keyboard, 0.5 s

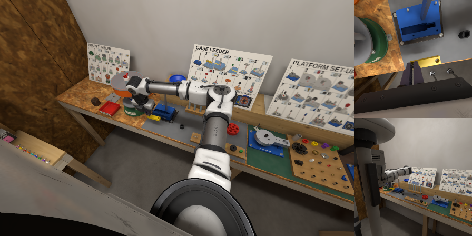R -169 561 508, 6 98 16, 94 0 -34, 6. Base. Camera 674, 0 77 64, 100 0 0

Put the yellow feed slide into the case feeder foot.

> d6 f3 w21 x1
